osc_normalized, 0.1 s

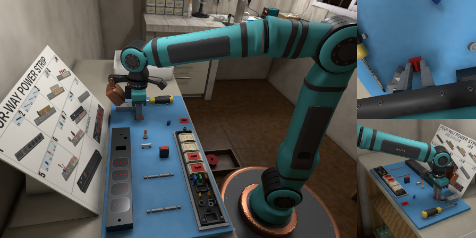R 652 -160 31, 0 0 -100, -11 99 0, 18. Camera 601 490 514, -12 -78 -61, -99 9 9

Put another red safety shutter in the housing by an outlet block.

[0.000, 0.000, 0.000, 0.000, 0.000, 0.000, 1.00]
